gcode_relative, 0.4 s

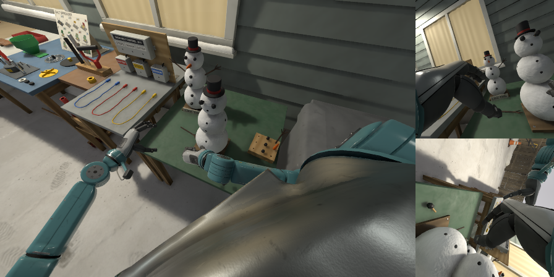R 407 -170 194, 66 -51 -55, 52 84 -15, 19, tips 15 23 124, 15 71 125, 6 44 74. L 521 -37 239, 15 -74 -65, -67 40 -62, 85, tips 15 3 125, 21 -97 125, 4 -96 125. Base. Head -33 54. Camera 114 -40 702, 49 -32 -81, -55 -84 0

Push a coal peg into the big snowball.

T1 G91 G1 X-13.5 Y-0.4 Z-72.7 A8.9 B10.3 C7.7 S18.3
T2 G91 G1 X0.0 Y0.0 Z0.0 A0.0 B0.0 C0.0 S85.2
